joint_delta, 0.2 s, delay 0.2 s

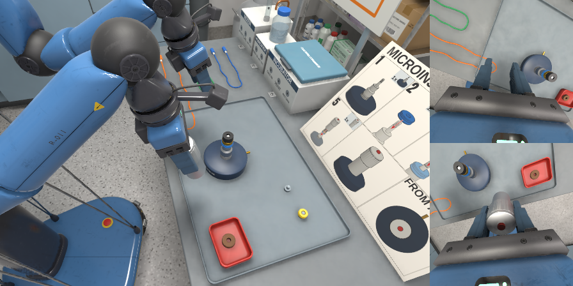R joints -29 12 112 -5 -110 -165, 486 -16 176, 26 5 -96, 19 -98 0, 46. L joints -6 7 116 -11 -107 -148, 508 216 161, 28 16 -95, 51 -86 1, 37. Torso joints 785. Camera 521 -291 564, 4 62 -79, 100 -1 4

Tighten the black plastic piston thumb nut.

R480682245538478477490 L582392602473609427500
